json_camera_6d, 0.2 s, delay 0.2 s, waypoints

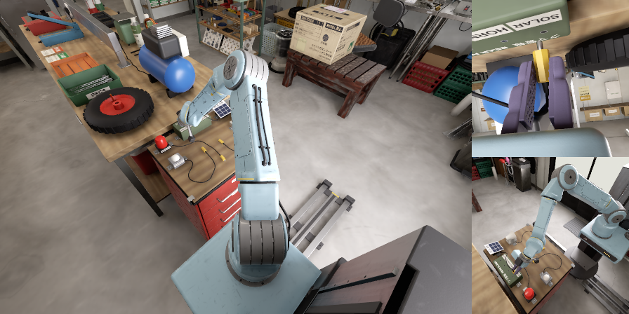R -263 -166 950, -47 2 88, -75 51 -42, 13. Camera 1494, 0 -62 -79
{"arm": {"position": [-0.263, -0.166, 0.950], "rotation": [0.455, 0.861, 0.226, -0.753, 0.508, -0.418], "gripper": 0.013}}

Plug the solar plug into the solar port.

{"arm": {"position": [-0.269, -0.168, 0.955], "rotation": [0.455, 0.861, 0.226, -0.753, 0.508, -0.418], "gripper": 0.000}}
